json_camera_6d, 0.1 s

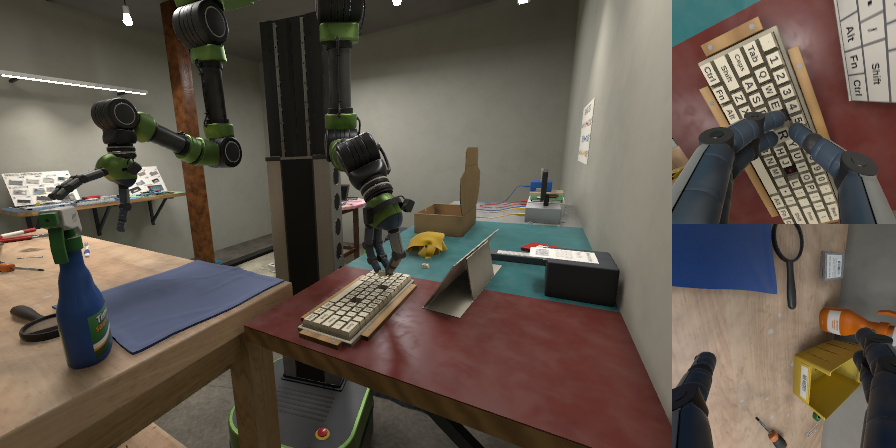R -556 -30 739, -24 88 -41, -36 -47 -81, 126, tips 0 -75 146, 12 74 147, -12 74 147. L 102 87 669, 9 95 30, 51 22 -84, 6, tips 0 13 145, 12 -8 146, -12 -12 147. Base. Camera 296, -4 -98 -21
{"right": {"position": [-0.556, -0.030, 0.739], "rotation": [0.903, 0.051, -0.427, -0.355, -0.469, -0.809], "gripper": 0.126, "thumb": [0.000, -0.075, 0.146], "index": [0.012, 0.074, 0.147], "middle": [-0.012, 0.074, 0.147]}, "left": {"position": [0.102, 0.087, 0.669], "rotation": [0.858, -0.232, 0.459, 0.505, 0.218, -0.835], "gripper": 0.006, "thumb": [0.000, 0.013, 0.145], "index": [0.012, -0.008, 0.146], "middle": [-0.012, -0.012, 0.147]}, "base": [0.000, 0.000, 0.000]}

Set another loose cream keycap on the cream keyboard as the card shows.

{"right": {"position": [-0.556, -0.029, 0.739], "rotation": [0.903, 0.051, -0.426, -0.355, -0.469, -0.809], "gripper": 0.126, "thumb": [0.000, -0.075, 0.146], "index": [0.012, 0.074, 0.147], "middle": [-0.012, 0.074, 0.147]}, "left": {"position": [0.101, 0.092, 0.675], "rotation": [0.868, -0.225, 0.444, 0.488, 0.218, -0.845], "gripper": 0.002, "thumb": [0.000, 0.011, 0.145], "index": [0.012, -0.008, 0.146], "middle": [-0.012, -0.009, 0.146]}, "base": [0.000, 0.000, 0.000]}
